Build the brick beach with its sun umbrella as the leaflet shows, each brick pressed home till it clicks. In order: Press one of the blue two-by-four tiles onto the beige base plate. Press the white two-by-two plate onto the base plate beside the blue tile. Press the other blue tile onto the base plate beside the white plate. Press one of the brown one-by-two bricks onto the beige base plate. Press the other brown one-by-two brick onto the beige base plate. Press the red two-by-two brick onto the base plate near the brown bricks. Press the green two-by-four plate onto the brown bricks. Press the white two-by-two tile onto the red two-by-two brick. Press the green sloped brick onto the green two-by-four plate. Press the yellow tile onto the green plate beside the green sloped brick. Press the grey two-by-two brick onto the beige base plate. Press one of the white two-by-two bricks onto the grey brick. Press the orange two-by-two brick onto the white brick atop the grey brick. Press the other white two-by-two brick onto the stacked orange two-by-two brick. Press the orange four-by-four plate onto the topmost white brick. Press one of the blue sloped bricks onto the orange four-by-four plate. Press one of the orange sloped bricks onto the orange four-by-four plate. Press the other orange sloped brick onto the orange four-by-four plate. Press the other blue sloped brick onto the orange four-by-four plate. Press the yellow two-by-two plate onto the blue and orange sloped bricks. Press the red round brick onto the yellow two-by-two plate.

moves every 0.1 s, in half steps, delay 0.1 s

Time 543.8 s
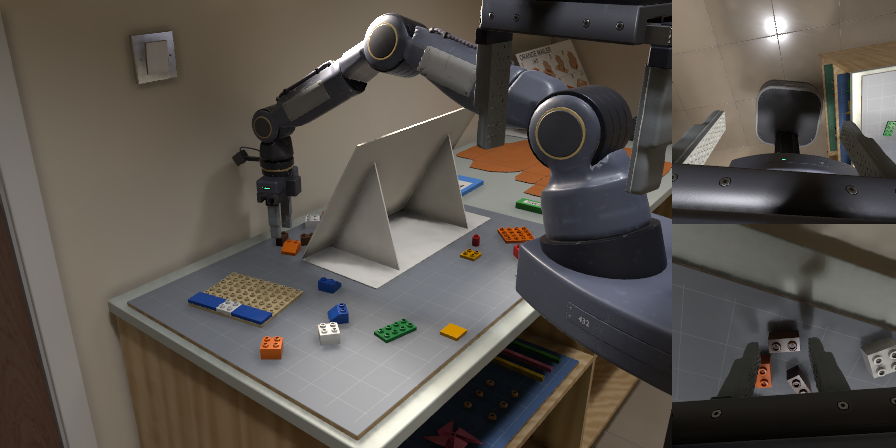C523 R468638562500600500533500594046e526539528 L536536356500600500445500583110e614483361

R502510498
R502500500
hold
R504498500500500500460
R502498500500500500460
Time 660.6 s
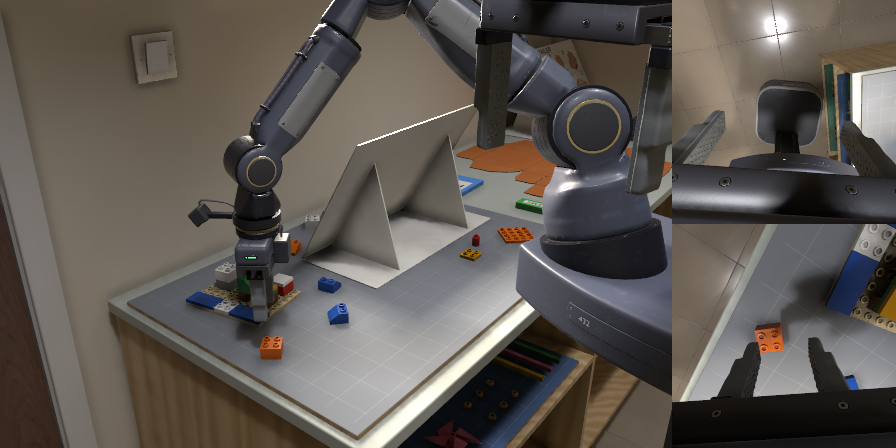C523 R470629464500600500507500600045e517511488 L536536356500600500445500583110e614483361

R509524486500496500500
R504510496
hold
hold
R502510500
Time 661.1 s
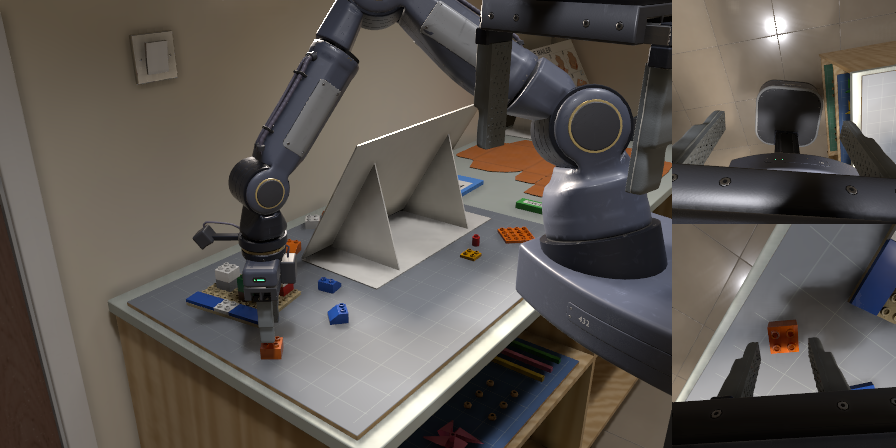C523 R471634461500600500503500600045e514514485 L536536356500600500445500583110e614483361

R502522500
R502534500
R502536500
R502526500
R502510500
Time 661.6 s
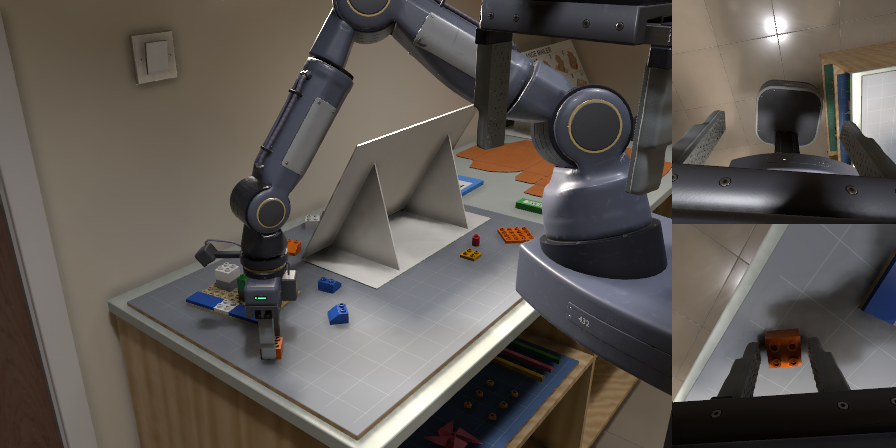C523 R471642461500600500503500600045e511518484 L536536356500600500445500583110e614483361

hold
R502500500
R502498500500500500460
R502498500500500500460
R502498498500500500460
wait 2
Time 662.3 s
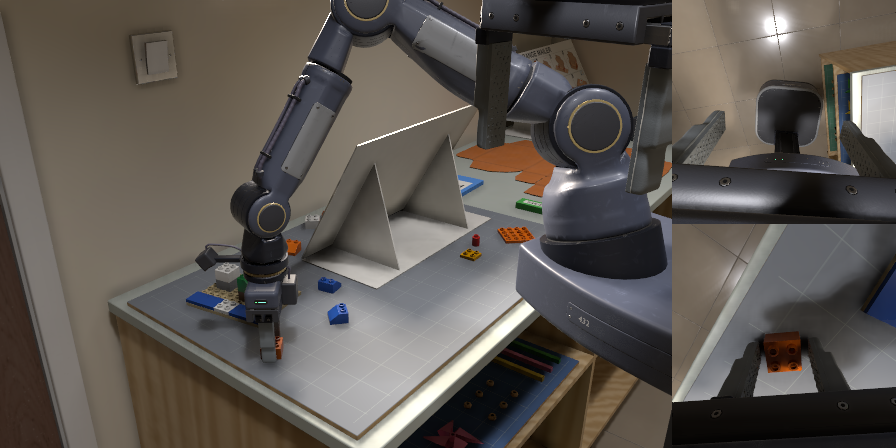C523 R471643461500600500503500600045e510520483 L536536356500600500445500583110e614483361

R502498500500500500466
hold
hold
R502484502
R498468508500502502500e513484517
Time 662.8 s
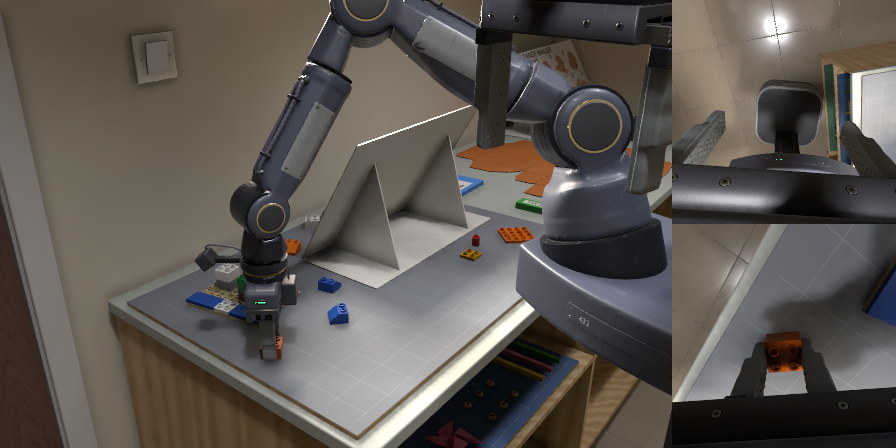C523 R471643461500600500503500600030e510520484 L536536356500600500445500583110e614483361

R488448527500508502500e522476529
R479432551500514500500e530468534
R465422578500522498500
R456428594500526498500
R452444607500530500500
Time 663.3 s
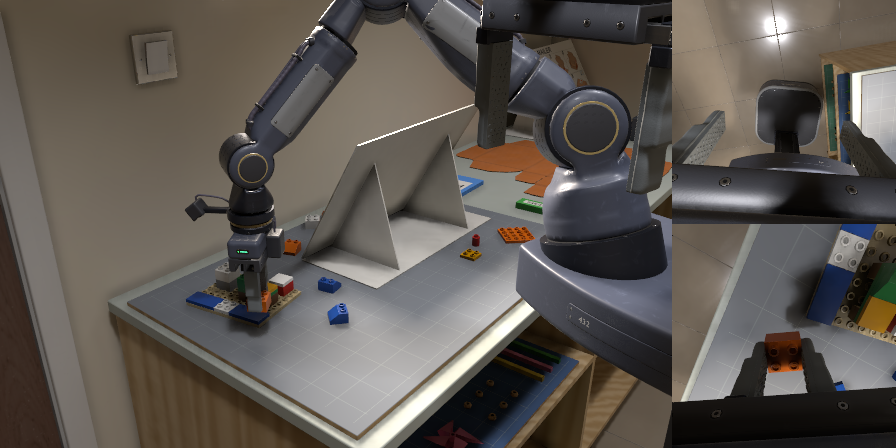C523 R465626475500600500516500599030e517513491 L536536356500600500445500583110e614483361

R449464611500532500500
R449486611500532500500
R452508605500530502500
R458526594500526502500
R468536572502520502500
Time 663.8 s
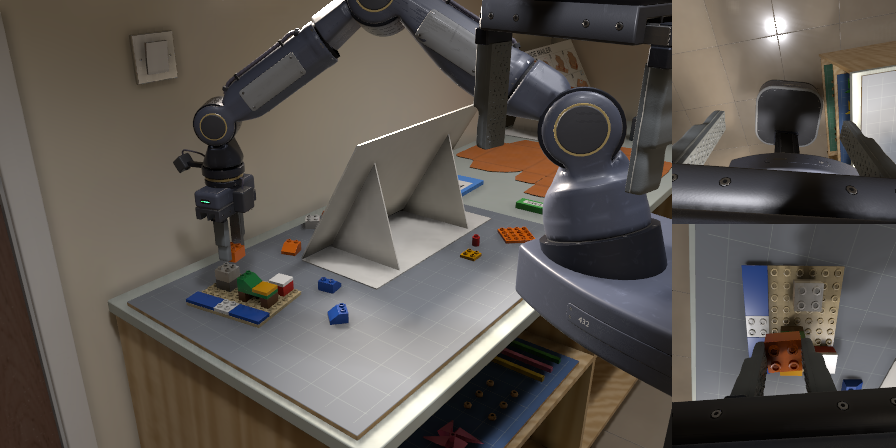C523 R452621502500600499542500591030e517518501 L536536356500600500445500583110e614483361

R481532543502512500500
R493520518
R500508506
R502502500500500502500
hold
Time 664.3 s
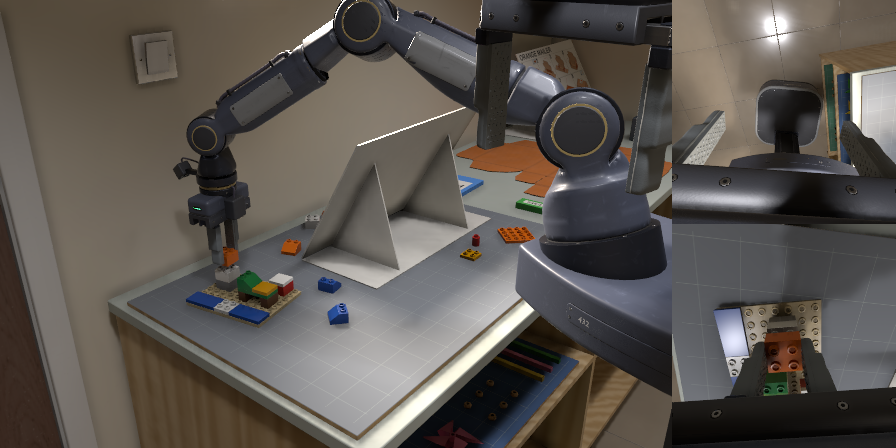C523 R447629513500600500551500586030e513528504 L536536356500600500445500583110e614483361

hold
R504506498
R504514498
R502512500
R500502502
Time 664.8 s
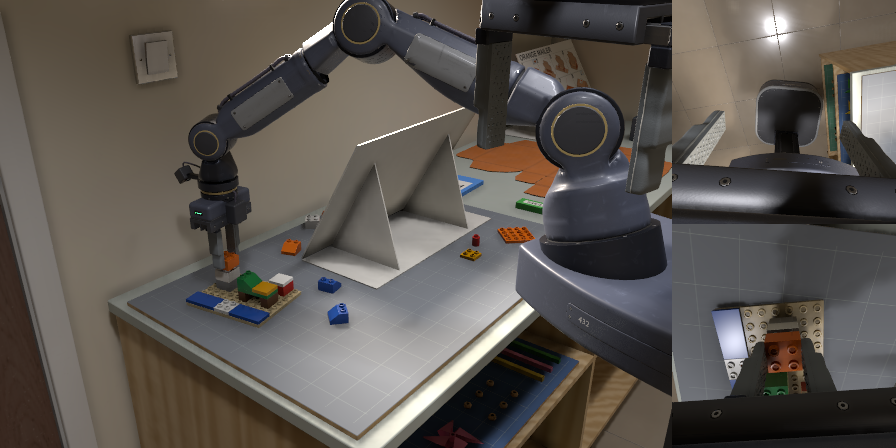C523 R447631513500600500551500586030e513529504 L536536356500600500445500583110e614483361

R500502502500502500500
R500500500
R502500498
R504502496
R504504498
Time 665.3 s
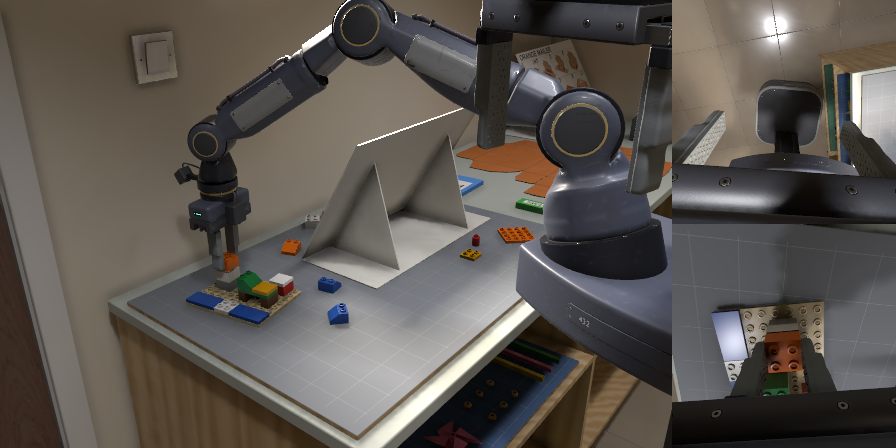C523 R447631513500600500551500586030e512530504 L536536356500600500445500583110e614483361

R502508498
R502516500500500500500e498516508
R502522500
R502518500
hold
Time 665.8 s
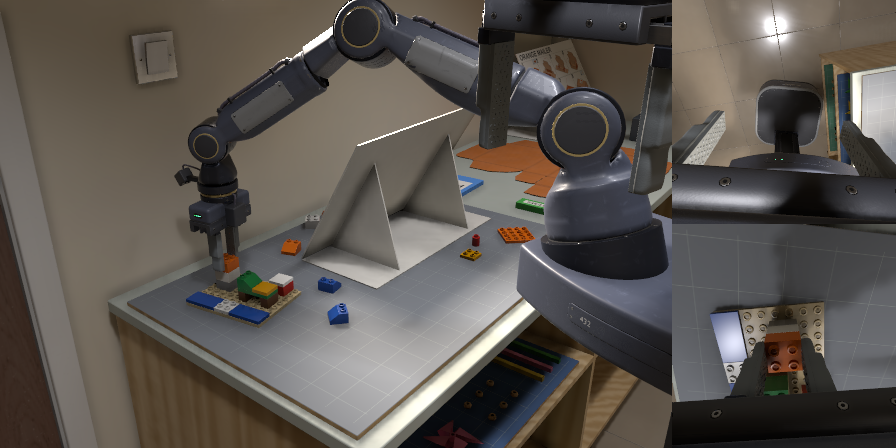C523 R447632513500600500551500586030e512531504 L536536356500600500445500583110e614483361

hold
R502522498
R502524498
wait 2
R502512500500500500510
R502500500500500500508
R502498500
hold
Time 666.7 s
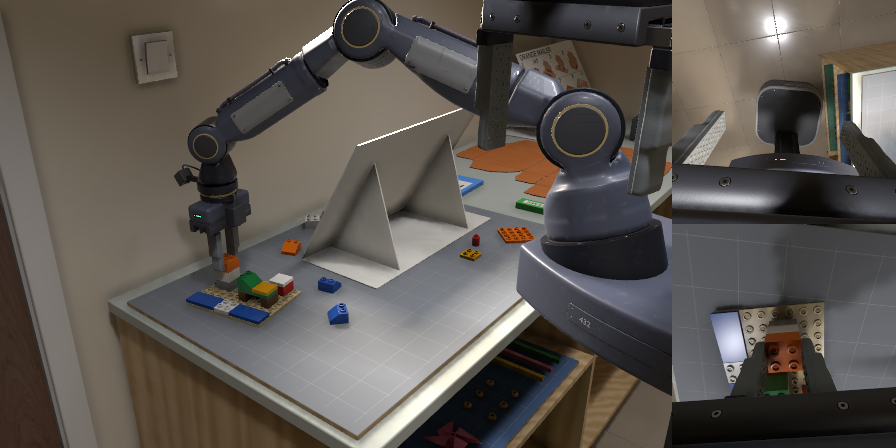C523 R447632513500600500551500586030e512531504 L536536356500600500445500583110e614483361

R504496498
R504492498
R502484498
R502472500
R504454502
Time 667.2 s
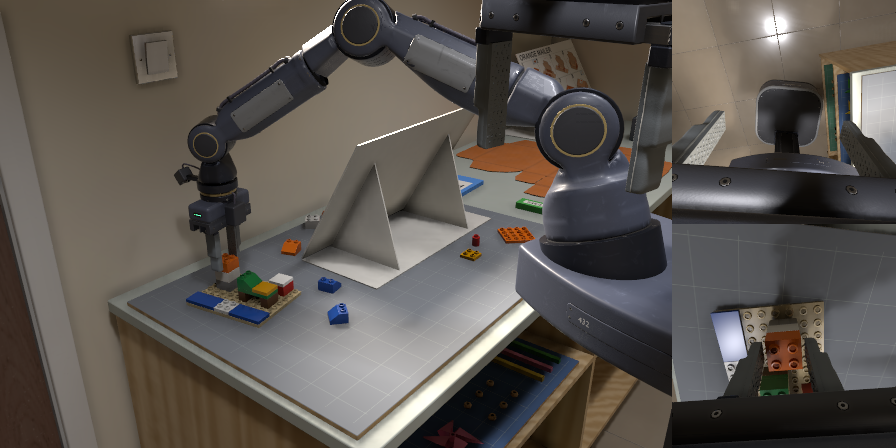C523 R447631513500600500551500586038e512529504 L536536356500600500445500583110e614483361

R508444506500498500507
R516452527500494500500
R527470550500490500500
R542486577500484500500
R549496593500480500500
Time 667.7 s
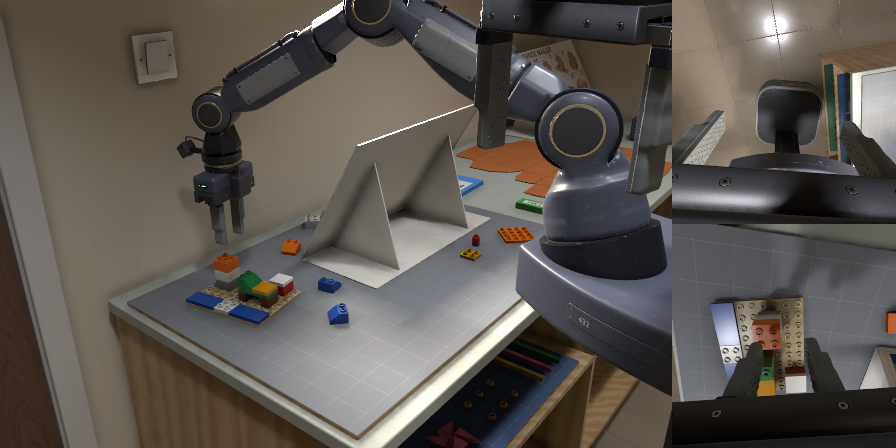C523 R450620519500600500548500588046e517522507 L536536356500600500445500583110e614483361

R554498603500478500500
R556498605500478500500
R558498608500476500500
R556500605500476500500
R556506607500478500500
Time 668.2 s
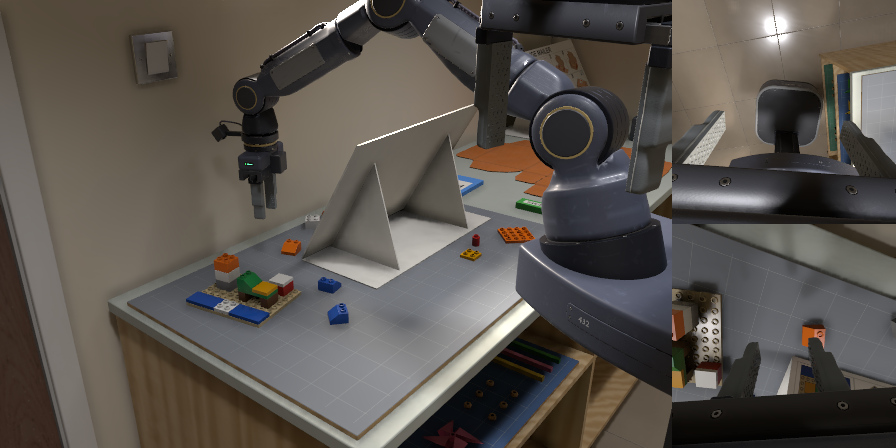C523 R463619544500600500531500595045e527522519 L536536356500600500445500583110e614483361

R556514607500478500500e531534552
R554528605500478502500
R552542599500478500500
R543548581502482500500
R533546558502488500500
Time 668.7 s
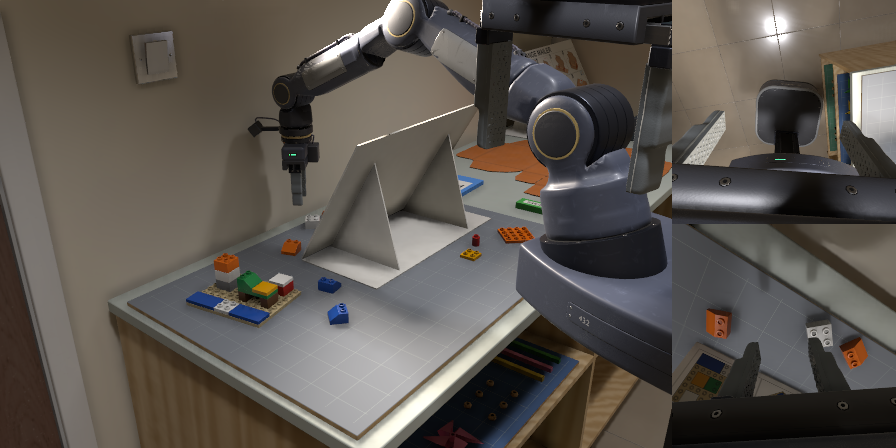C523 R477624573500600499509501600045e534533533 L536536356500600500445500583110e614483361

R520536535500492500500
R507522512
R504508502
hold
hold
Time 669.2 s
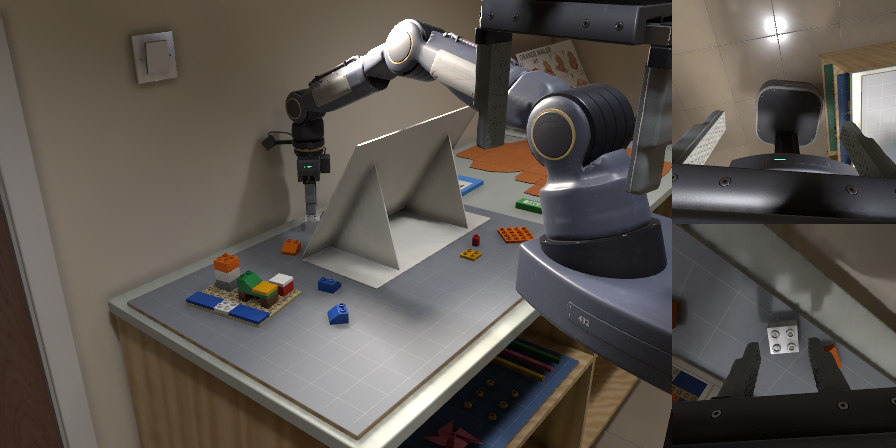C523 R483634585500600499501501600045e535542537 L536536356500600500445500583110e614483361

hold
R502510498
R502522498502498502500
R502532498
R504534498500500500500
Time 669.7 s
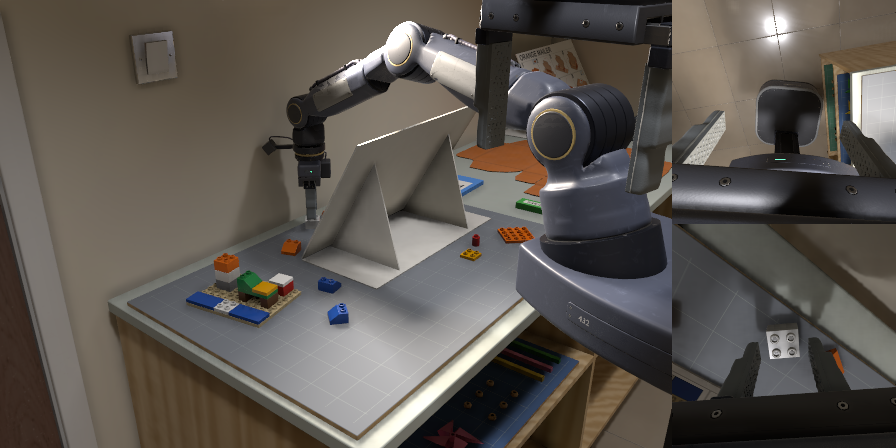C523 R483637584500600500500500600045e535543537 L536536356500600500445500583110e614483361

R502526498
R502512500
hold
hold
R502496500500500500460
R502498500500500500460
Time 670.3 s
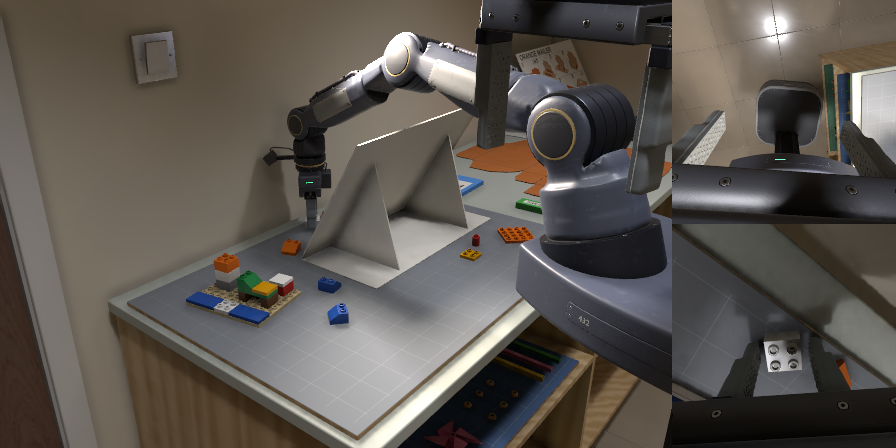C523 R483643584500600500500500600045e534548537 L536536356500600500445500583110e614483361

R502498498500500500460
hold
R502498500500500500469
R502498500
hold
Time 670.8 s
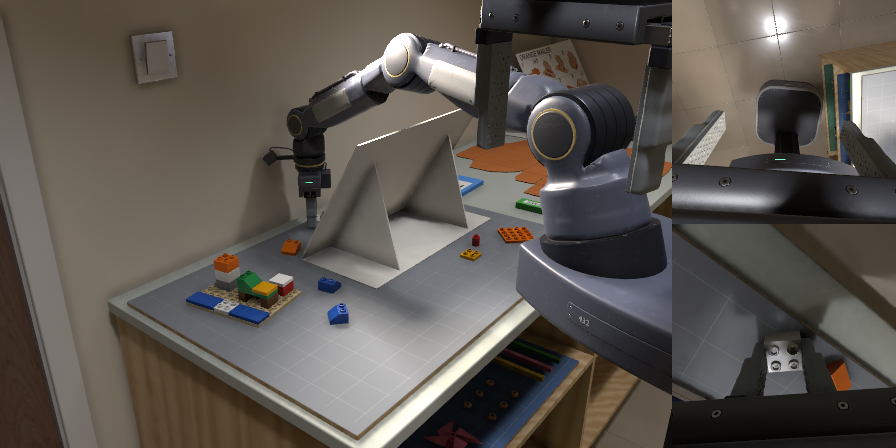C523 R483643584500600500500500600030e534548537 L536536356500600500445500583110e614483361

hold
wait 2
R502486496
R500472492
R491452475500506500500
R481436455500510500500
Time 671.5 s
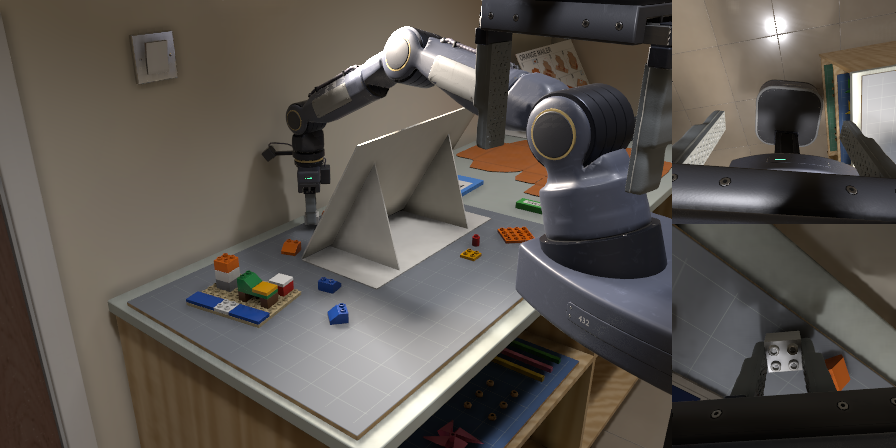C523 R483640584500600500500500600030e534545537 L536536356500600500445500583110e614483361

R468430430500514500500
R457432411500518500500
R452446401500520500500
R452462399498522500500
R452480397498522500500e476476461
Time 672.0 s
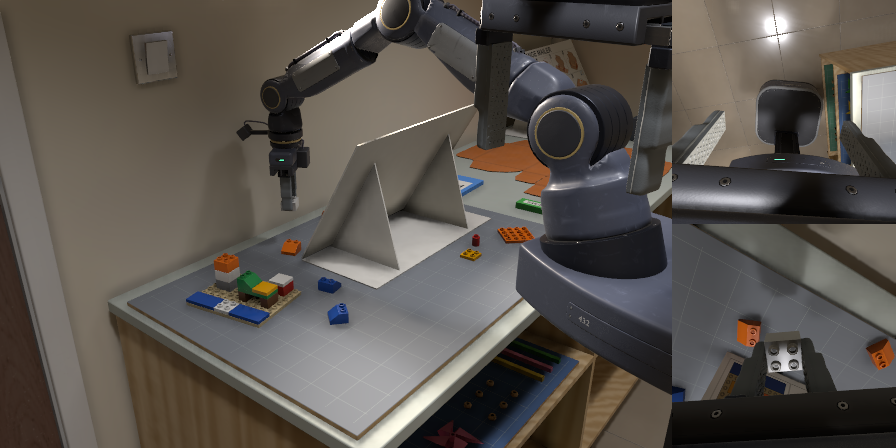C523 R471623561500600500517500599030e531527527 L536536356500600500445500583110e614483361

R452494397500522500500e474486460
R450498397500522500500
R450496395500522502500
R452498397500522502500
R454498399500522500500
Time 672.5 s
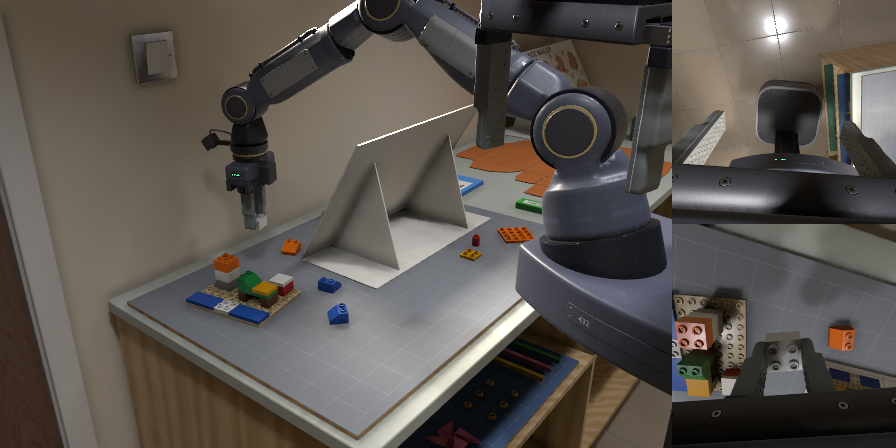C523 R458621535500600500535500593030e523522515 L535536356500600500445500583110e614483361

R457500409498520500500
R466504430498516500500
R481510455500510500500
R491510477500504502500
R497506490500502502500
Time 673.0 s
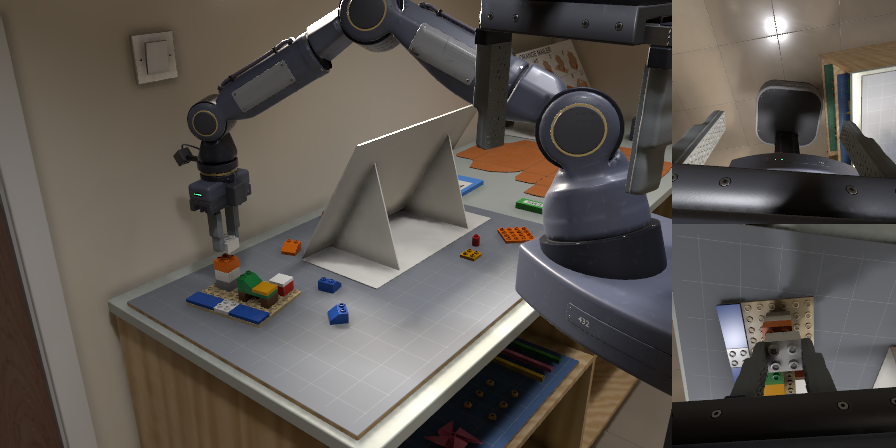C523 R447623513500600500551500586030e515524504 L535536356500600500445500583110e614483361

hold
hold
hold
R504506498
R504514498
R502510500
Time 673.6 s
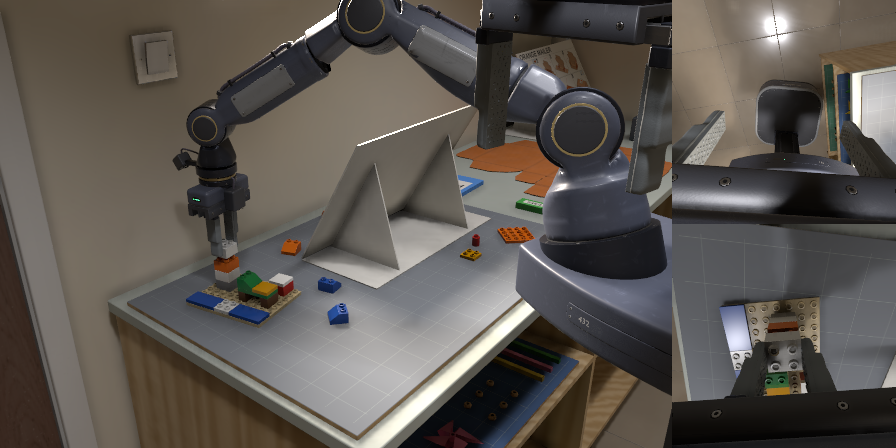C523 R447625513500600500551500586030e514525503 L536536356500600500445500583110e614483361

R500502502
R500500502
R500500500
R502500498
R504500496
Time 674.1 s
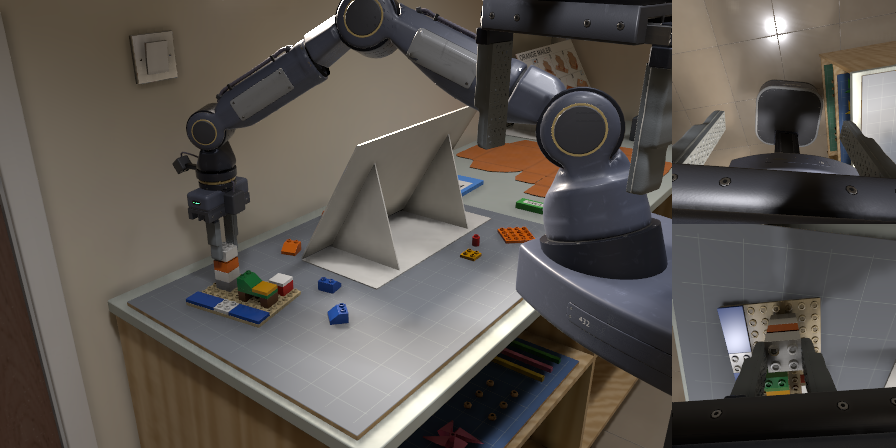C523 R447626513500600500551500586030e513527504 L536536356500600500445500583110e614483361

R504504498
R502506498
R502514500
R502522500
R502518500
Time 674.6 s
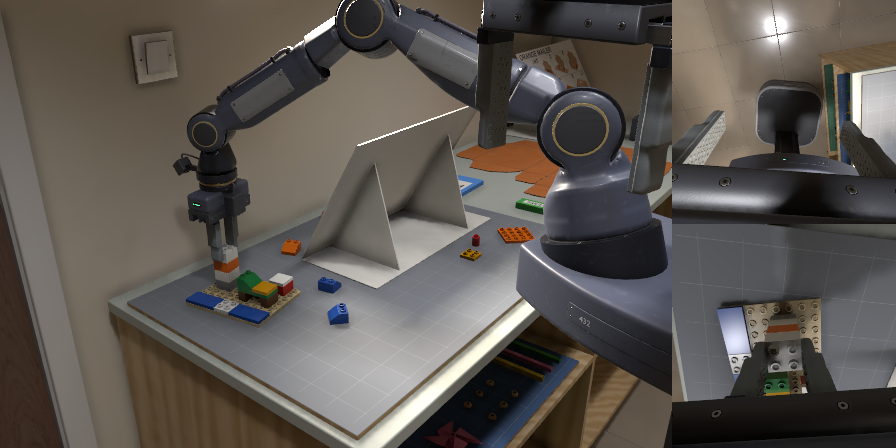C523 R447627513500600500551500586030e513527503 L536536356500600500445500583110e614483361

hold
hold
R502508500500500500510
R502500500500500500508
R502498498
hold
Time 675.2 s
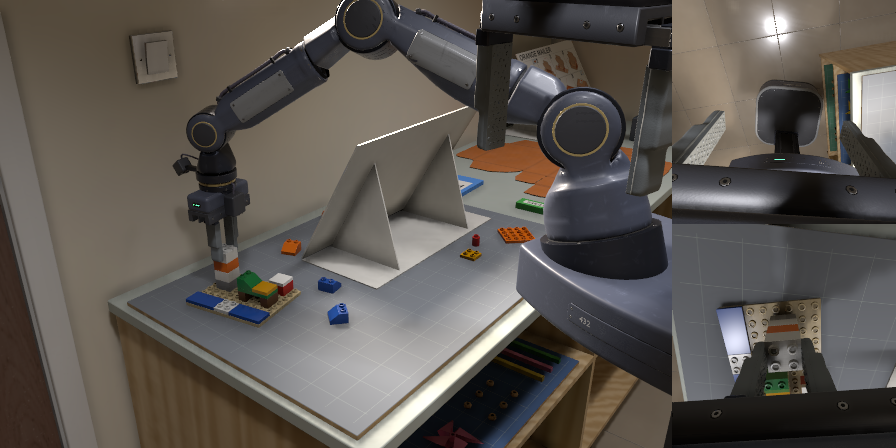C523 R447627513500600500551500586030e513527503 L535536356500600500445500583110e614483361

hold
R504494500
R504482500
R502468500
R502444498
